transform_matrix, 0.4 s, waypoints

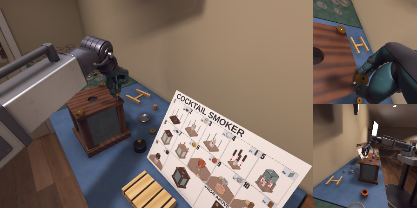R 749 215 1101, 1 0 -100, 87 50 1, 19, tips 14 28 122, 24 61 123, 6 63 123, -8 29 64, -17 31 56. Base. Camera 366 -294 1457, 65 52 -56, 61 -79 -2
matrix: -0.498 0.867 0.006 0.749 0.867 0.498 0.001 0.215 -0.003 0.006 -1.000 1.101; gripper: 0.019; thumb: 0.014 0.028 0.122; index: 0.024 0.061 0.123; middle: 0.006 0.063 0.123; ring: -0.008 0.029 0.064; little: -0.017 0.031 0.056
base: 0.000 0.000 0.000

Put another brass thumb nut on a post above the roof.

matrix: -0.498 0.867 0.006 0.750 0.867 0.498 0.001 0.216 -0.003 0.006 -1.000 1.092; gripper: 0.004; thumb: 0.017 0.054 0.112; index: 0.021 0.048 0.119; middle: 0.005 0.049 0.117; ring: -0.008 0.029 0.062; little: -0.017 0.031 0.058
